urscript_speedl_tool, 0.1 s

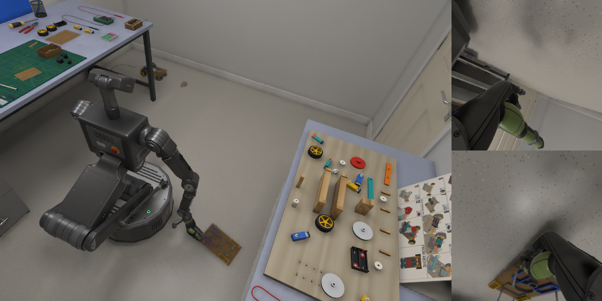R -2 1687 789, 75 33 -58, -26 94 21, 0, tips 15 37 124, 21 51 126, 5 52 126, -13 52 123, -27 49 109. L -347 1530 1489, 77 -10 64, -56 -59 58, 70, tips 15 12 123, 15 -101 125, 6 -44 74, -10 -41 66, -22 -39 59. Base. Camera 1727, 7 73 68, 99 -10 0

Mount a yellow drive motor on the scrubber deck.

speedl(in_tool([0.000, 0.000, 0.000, 0.00, 0.00, 0.00]), a=5) # right
rq_move(255) # right
set_thumb([0.000, 0.000, 0.000]) # right
set_index([0.000, 0.000, 0.000]) # right
set_middle([0.000, 0.000, 0.000]) # right
set_ring([0.000, 0.000, 0.000]) # right
set_little([0.000, 0.000, 0.000]) # right
speedl(in_tool([0.000, 0.000, 0.000, 0.00, 0.00, 0.00]), a=5) # left
rq_move(71) # left
set_thumb([0.000, 0.000, 0.000]) # left
set_index([0.000, 0.000, 0.000]) # left
set_middle([0.000, 0.000, 0.000]) # left
set_ring([0.000, 0.000, 0.000]) # left
set_little([0.000, 0.000, 0.000]) # left
set_base([0.000, -0.034, 0.00])
